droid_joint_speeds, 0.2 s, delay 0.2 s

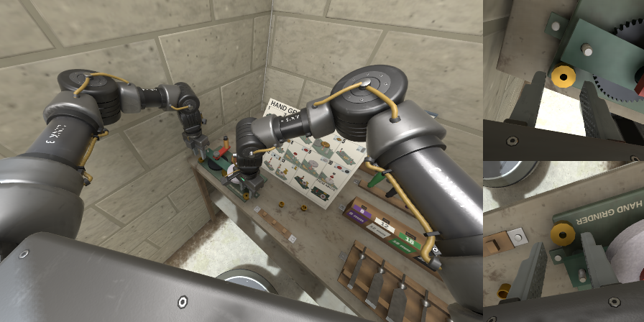R joints 101 -14 -121 89 -57 11 -131, 446 62 60, -1 0 -100, 58 81 -1, 38. L joints 95 32 -115 78 -69 9 -64, 593 318 60, 0 0 -100, -35 -94 0, 38. Torso joints 775. Base. Camera 126 17 617, 64 14 -76, 21 -98 0

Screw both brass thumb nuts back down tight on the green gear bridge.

[-0.07, 0.00, 0.02, -0.04, -0.04, -0.06, -0.03, 0.66, -0.04, 0.00, 0.00, -0.01, 0.04, -0.04, -0.01, 0.66, -0.013, 0.000, 0.000, 0.00]
